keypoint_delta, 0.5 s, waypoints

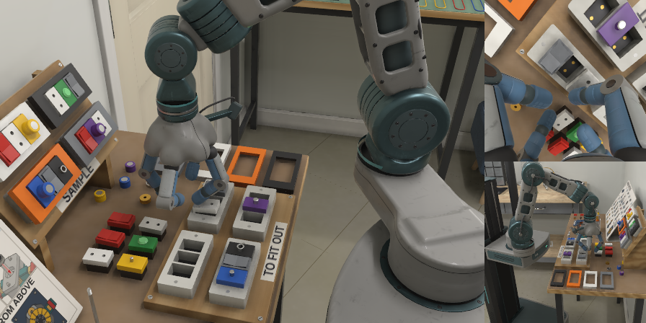R -91 541 656, 1 100 0, -23 0 -97, 48, tips 0 -33 129, 19 0 149, 0 34 127, -32 0 157. Base. Camera 1453, 0 58 81, 100 0 0

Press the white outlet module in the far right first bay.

R505482499499499506497501498t500500500i505500505m500499500r500500500 B500500501
